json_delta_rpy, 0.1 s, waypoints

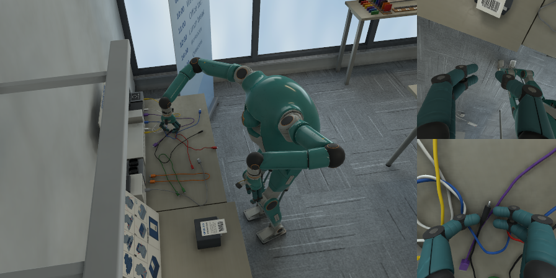R 486 -407 756, -5 -4 -100, -81 58 2, 20, tips 0 -19 129, 12 18 131, -12 18 130. L 361 405 986, 1 -5 -100, 1 -100 5, 30, tips 0 24 145, 12 -23 146, -12 -23 146. Base. Camera 884 1300 2312, -26 -68 -69, -92 39 -5

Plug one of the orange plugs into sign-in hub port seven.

{"right": {"position": {"x": 0.8, "y": 0.7, "z": 20.8}, "rotation": {"roll": -0.3, "pitch": 0.1, "yaw": 0.8}, "thumb": {"thumb_x": 0.0, "thumb_y": -0.5, "thumb_z": 0.3}, "index": {"index_x": 0.0, "index_y": 0.1, "index_z": -0.1}}, "left": {"position": {"x": -0.3, "y": -0.9, "z": 0.0}, "rotation": {"roll": -0.4, "pitch": -0.1, "yaw": 0.0}, "thumb": {"thumb_x": 0.0, "thumb_y": -0.2, "thumb_z": 0.0}, "index": {"index_x": 0.0, "index_y": -0.1, "index_z": -0.1}, "middle": {"middle_x": 0.0, "middle_y": -0.7, "middle_z": -0.1}}, "base": {"forward": 0.5, "left": -0.3, "turn_left": 0.0}}
